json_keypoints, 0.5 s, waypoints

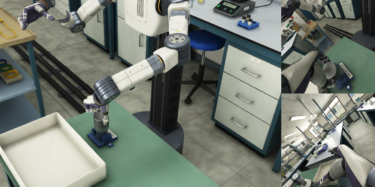R 613 -58 1171, 10 98 -15, 99 -9 7, 96, tips 15 -12 123, 21 106 124, 4 106 125, -13 107 122, -28 104 102. L 590 371 910, 0 0 -100, 14 99 0, 58, tips 16 -9 125, 25 -83 125, 6 -82 126, -10 -43 56, -22 -42 51. Camera 1098 1234 1710, -52 -64 -57, -78 62 2
{"right": {"points": [601.5, -175.7, 1188.7, 555.6, -52.6, 1166.2, 670.8, -62.8, 1174.9], "thumb": [14.9, -12.0, 123.1], "index": [21.1, 105.6, 124.2], "middle": [3.9, 106.3, 125.3], "ring": [-12.5, 106.7, 121.6], "little": [-28.1, 104.4, 102.2]}, "left": {"points": [590.4, 370.7, 1029.6, 595.8, 409.2, 909.5, 585.1, 331.9, 909.6], "thumb": [15.8, -9.4, 124.5], "index": [24.6, -82.5, 125.4], "middle": [5.9, -82.2, 125.8], "ring": [-10.3, -43.0, 55.7], "little": [-22.0, -41.9, 50.5]}}

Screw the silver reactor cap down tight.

{"right": {"points": [601.3, -175.4, 1188.8, 555.4, -52.3, 1166.3, 670.7, -62.4, 1174.9]}, "left": {"points": [589.6, 371.1, 1029.1, 560.3, 401.9, 909.2, 618.7, 341.5, 908.9], "thumb": [14.8, -6.6, 124.6], "index": [23.6, -86.2, 125.5], "middle": [5.9, -86.6, 125.8], "ring": [-10.2, -39.3, 64.2], "little": [-20.9, -39.7, 58.3]}}
